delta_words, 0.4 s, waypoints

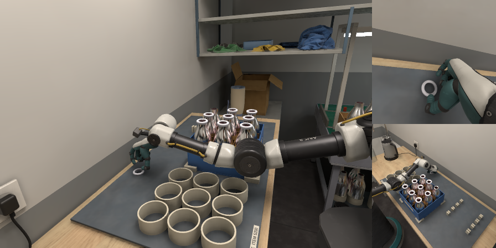R -216 471 770, -21 96 -20, -70 0 71, 32, tips 15 14 109, 15 79 109, 7 43 74, -10 40 66, -22 39 60. Base. Camera 1409, -2 36 93, 100 5 0

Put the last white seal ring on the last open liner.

R left 1 down 28 near 7 tipaway 0 open 1t500500500i500500500m500500499r500500500l500500499 B500500500
